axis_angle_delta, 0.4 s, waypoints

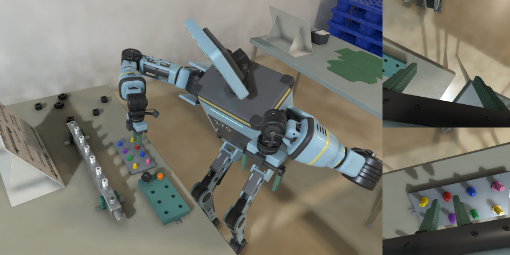R 402 -299 53, 0 0 -100, 26 97 0, 27. L 381 291 257, 0 1 -100, 0 100 1, 110. Base. Camera 1110 589 994, -62 -51 -60, -68 73 8

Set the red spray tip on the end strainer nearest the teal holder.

right position: 0.2 0.1 -2.3
left position: 0.0 0.0 0.0
